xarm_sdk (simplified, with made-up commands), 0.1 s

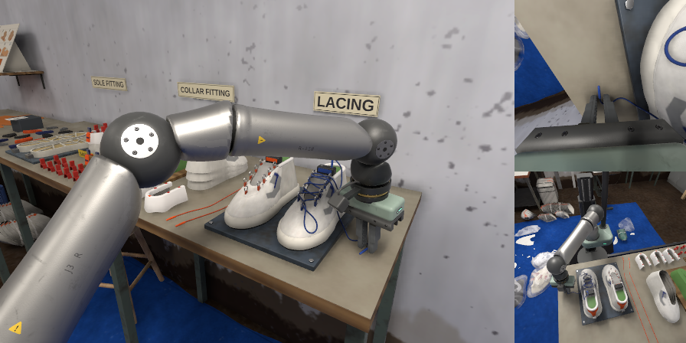R 630 -239 14, 17 -4 -98, 25 97 0, 12. Base. Camera 69 -349 374, 77 52 -36, 56 -83 0
arm.set_servo_cartesian([629.5, -238.5, 14.3, 179.9, 10.1, 165.3])
arm.set_gripper_position(91)
base.move(0.0, 0.0, 0.0)

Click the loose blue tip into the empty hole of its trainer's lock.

arm.set_servo_cartesian([629.5, -238.7, 13.6, 179.9, 10.1, 165.3])
arm.set_gripper_position(0)
